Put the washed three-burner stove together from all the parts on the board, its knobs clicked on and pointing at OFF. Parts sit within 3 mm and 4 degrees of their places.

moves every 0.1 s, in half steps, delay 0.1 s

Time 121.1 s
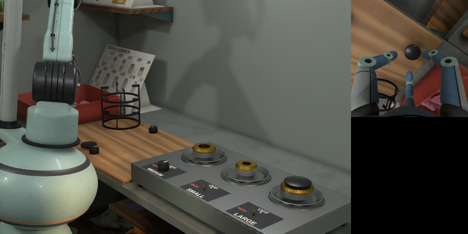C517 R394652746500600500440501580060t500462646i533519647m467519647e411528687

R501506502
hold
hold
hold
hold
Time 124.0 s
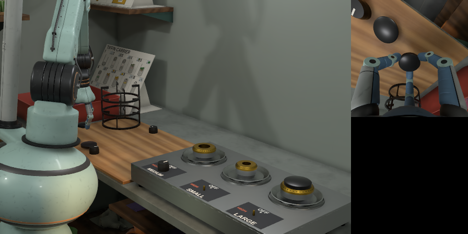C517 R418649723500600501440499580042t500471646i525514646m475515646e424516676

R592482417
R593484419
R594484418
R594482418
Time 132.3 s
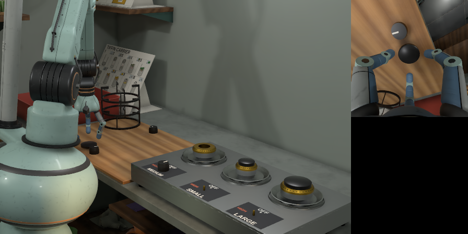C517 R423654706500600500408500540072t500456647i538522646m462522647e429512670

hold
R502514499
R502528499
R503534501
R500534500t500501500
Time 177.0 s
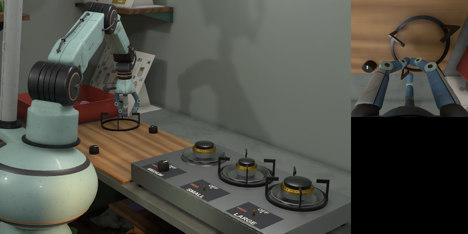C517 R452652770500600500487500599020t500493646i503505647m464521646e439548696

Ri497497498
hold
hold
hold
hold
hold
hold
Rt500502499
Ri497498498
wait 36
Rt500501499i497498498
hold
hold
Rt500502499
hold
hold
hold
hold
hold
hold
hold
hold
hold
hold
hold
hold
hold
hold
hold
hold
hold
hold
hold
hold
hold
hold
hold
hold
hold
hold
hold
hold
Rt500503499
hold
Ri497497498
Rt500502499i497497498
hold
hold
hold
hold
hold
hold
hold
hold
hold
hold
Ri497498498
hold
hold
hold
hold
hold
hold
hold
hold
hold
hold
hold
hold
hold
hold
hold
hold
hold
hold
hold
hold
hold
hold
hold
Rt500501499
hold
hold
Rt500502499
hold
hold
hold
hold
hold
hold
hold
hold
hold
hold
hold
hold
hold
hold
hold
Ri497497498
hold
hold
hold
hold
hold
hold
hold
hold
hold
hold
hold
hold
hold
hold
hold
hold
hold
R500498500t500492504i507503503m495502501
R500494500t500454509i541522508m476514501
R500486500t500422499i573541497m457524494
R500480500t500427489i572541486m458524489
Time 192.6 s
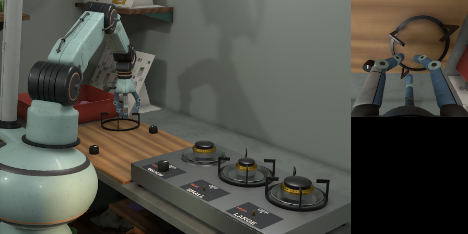C517 R452651770500600500487500599067t500464654i525517653m450529648e439547695

R497476502500498500500t500451482i547526482
R493478504500496500500t500479487
R487486509500494500500t500492494i507503494
R483494514500492500500i502500498
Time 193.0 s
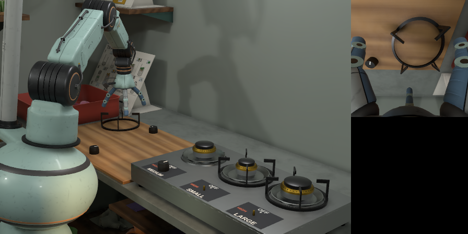C517 R451647771500600500485500599142t500401637i584550638m416548637e438545694

R479500516500490500500t500500499
R481504515500488500500t500501500
R486508512500492500500
R490510507500496500500t500502501i500499500
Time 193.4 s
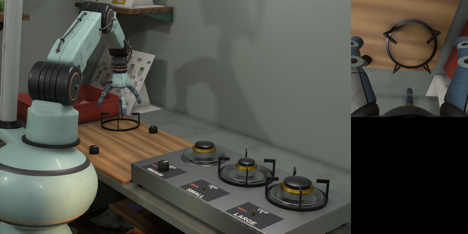C517 R447647774500600500478500597142t500401636i585550637m415549637e436547696

R497512502
R500510500t500501500
R500506500
hold
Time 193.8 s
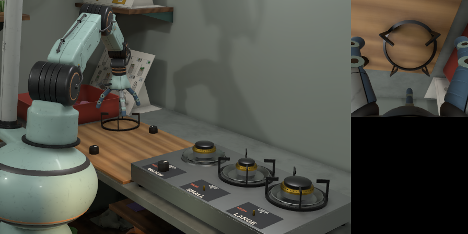C517 R446649774500600500477500597142t500402636i585549637m415549637e436549697

hold
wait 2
R500512500500498500500
R498526501
R499540503
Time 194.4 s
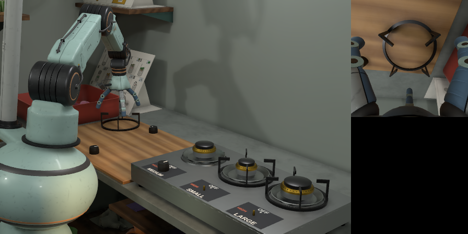C517 R446650775500600500476500597142t500402636i585549637m415549637e436550697

R500548500i497498502m501499501
R500550500t500505503i489494506m509495505
R500548500t500504503i496498503m504498503
R500536500t500501501i499500500m500500501
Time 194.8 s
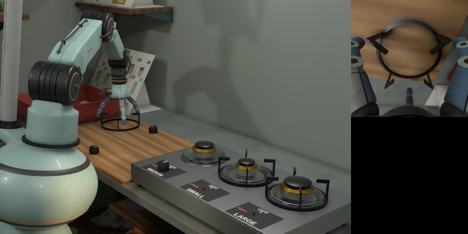C517 R446660775500600500476500597142t500403637i582547639m418547638e436556699

R500522500t500504503i493496504m506496504
R500512500t500503503i497498503m503498503
R500506500t500511507i493496506m509495506
R501506497t500507503i491495504m510495505
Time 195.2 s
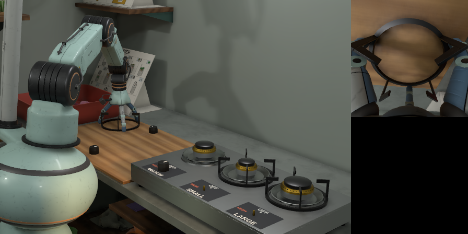C517 R446665775500600500476500597142t500408641i579545641m421545641e436559700

Rt500518506i476487508m525486509
Rt500527507i463479508m537478508
Ri464479508m537478508
Rm536479508
hold
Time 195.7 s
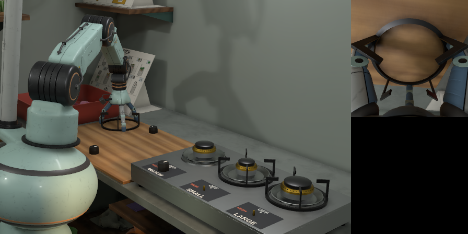C517 R446665775500600501476499597142t500412643i575544643m425543644e436559700

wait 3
R500506500t500523507i468481508m532481508
R500500500t500522506i470482508m530482508
R499494498t500521506i472483508m528483508
R501488497t500520506i473483508m527484508
R500484500m526484508
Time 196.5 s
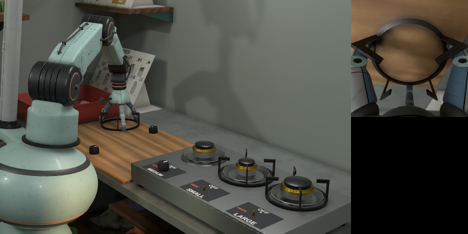C517 R446664775500600500476500597142t500412643i575543643m425543644e436558700

R500486500i474484508
R500490500t500519506m525485508
R500494500i475484508
hold
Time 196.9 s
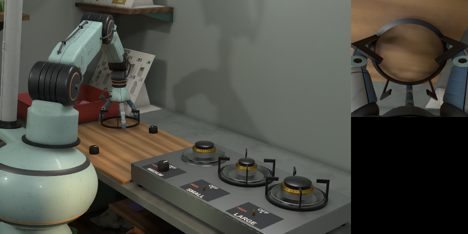C517 R446662775500600500476500597142t500412643i575543643m425543644e436557700

hold
R500492500i475485508m524486507
R500486500
R502476496
R505470489
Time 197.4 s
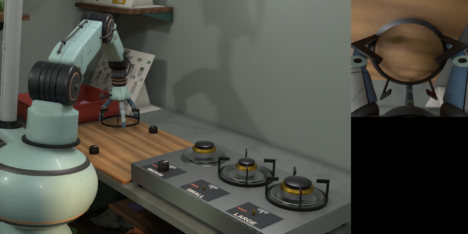C517 R446660775500600500476500597142t500412643i576543643m425543644e436556699

R517464475
R526462456
R538466438500502500500m523485507
R544474425
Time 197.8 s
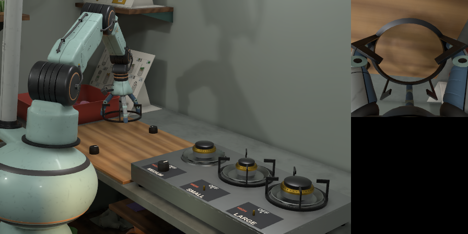C517 R450653769500600500476500597142t500412643i576543643m425543644e438546695

R553478410498502501500
R557480402498502501500
R561480400
R559480401498502501500
